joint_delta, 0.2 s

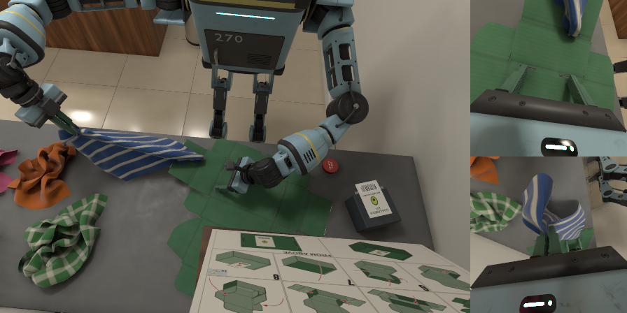R joints 126 72 -103 83 -65 85 -62, 494 -458 230, 10 36 -93, -95 30 1, 4. L joints 84 20 -84 71 108 -58 -67, 507 -22 18, -17 -66 -73, -97 25 0, 80. Torso joints 467. Base. Camera 858 29 896, -44 -2 -90, -10 99 3

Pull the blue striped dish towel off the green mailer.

R502499500497497503499496 L498495494493495498498501 B500500500
